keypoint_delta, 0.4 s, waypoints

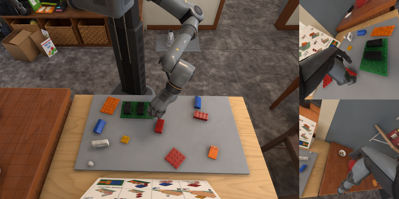R -420 267 480, 0 100 0, -45 0 -90, 96, tips 17 -13 122, 29 106 123, 6 107 125, -18 107 121. L 24 663 403, -2 100 -1, 74 2 67, 28, tips 17 -16 124, 26 -76 125, 6 -44 75, -13 -40 66. Base. Camera 743, -1 81 58, 100 2 0

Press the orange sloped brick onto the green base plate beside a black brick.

R500500500t500500500 L549500465479499504525500495t501496500i500505499m500500498r500500500 B500500500
